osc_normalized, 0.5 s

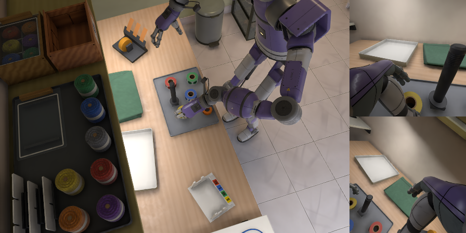R 460 -125 341, 0 0 -100, 100 0 0, 96, tips 15 -12 123, 23 106 124, 6 106 125, -10 40 66. L 513 66 67, 10 -53 -84, -98 -19 0, 69, tips 15 -5 125, 24 -89 126, 6 -89 125, -10 -40 66. Base. Camera 801 662 1265, -17 -43 -89, -87 50 -7

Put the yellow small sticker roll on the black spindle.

[0.000, 0.000, 0.000, 0.000, 0.000, 0.000, -1.00, 0.000, 0.000, 0.000, 0.000, 0.000, 0.000, 0.000, 0.000, 0.000, 0.000, 0.000, 0.000, -0.006, -0.006, -0.079, 0.002, -0.014, -0.018, -0.37, -0.001, -0.015, -0.001, 0.000, 0.014, 0.000, -0.004, 0.022, 0.000, 0.000, 0.000, 0.000, 0.000, 0.000, 0.000]
